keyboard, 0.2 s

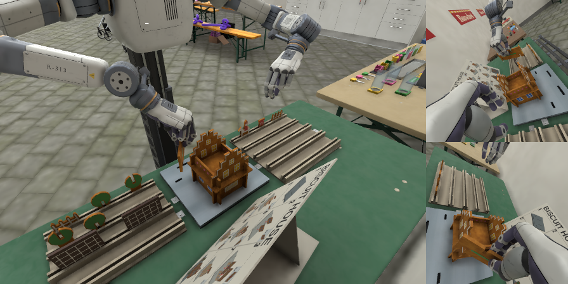R -101 387 489, 2 100 -1, 100 -2 1, 2, tips 15 36 124, 24 53 126, 6 54 125, -10 43 56, -22 42 51. L 189 344 681, -14 98 -17, 61 22 76, 31, tips 15 -24 124, 24 -70 125, 6 -70 126, -10 -40 66, -21 -39 59. Base. Camera 618, -2 63 78, 100 4 0

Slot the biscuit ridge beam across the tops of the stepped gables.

R> d25 r11 w9 q9 x2
